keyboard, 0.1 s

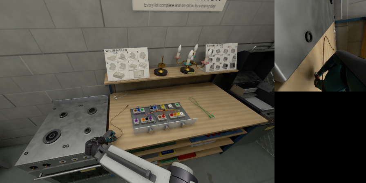R -183 800 400, 66 74 13, -18 0 98, 0, tips 14 42 122, 16 62 122, 7 33 71, -7 29 64, -17 31 56. Base. Camera 825, 0 61 79, 100 0 0

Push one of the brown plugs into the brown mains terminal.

> f2 thumb -1 -2 1 index -1 3 1
